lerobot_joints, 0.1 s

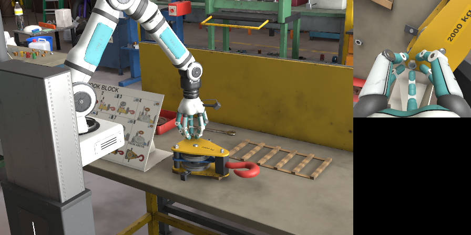R joints 20 24 119 0 37 -168, 486 -155 118, -1 0 -100, -85 53 1, 37, tips 0 -26 147, 25 -8 147, 16 21 147, -16 21 147, -25 -8 147. Torso joints 697. Base. Camera -907 -1144 833, 74 57 -35, 59 -80 -4
{"j1.pos": 20.1, "j2.pos": 24.2, "j3.pos": 119.0, "j4.pos": 0.1, "j5.pos": 37.2, "j6.pos": -168.1, "grip.pos": 23, "thumb_x.pos": 0.0, "thumb_y.pos": -26.4, "thumb_z.pos": 146.8, "index_x.pos": 24.7, "index_y.pos": -7.8, "index_z.pos": 146.5, "middle_x.pos": 15.6, "middle_y.pos": 21.2, "middle_z.pos": 146.8, "ring_x.pos": -16.0, "ring_y.pos": 21.5, "ring_z.pos": 146.9, "little_x.pos": -25.2, "little_y.pos": -8.2, "little_z.pos": 146.7, "t1.pos": 697.0, "forward.pos": 0.0, "left.pos": 0.0, "turn_left.pos": 0.0}

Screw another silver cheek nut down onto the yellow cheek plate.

{"j1.pos": 20.0, "j2.pos": 24.0, "j3.pos": 119.4, "j4.pos": 0.0, "j5.pos": 36.5, "j6.pos": -167.4, "grip.pos": 22, "thumb_x.pos": 0.0, "thumb_y.pos": -25.4, "thumb_z.pos": 146.8, "index_x.pos": 23.7, "index_y.pos": -7.8, "index_z.pos": 146.5, "middle_x.pos": 14.6, "middle_y.pos": 20.2, "middle_z.pos": 146.8, "ring_x.pos": -15.0, "ring_y.pos": 20.5, "ring_z.pos": 146.9, "little_x.pos": -25.1, "little_y.pos": -8.2, "little_z.pos": 146.7, "t1.pos": 697.0, "forward.pos": 0.0, "left.pos": 0.1, "turn_left.pos": 0.0}
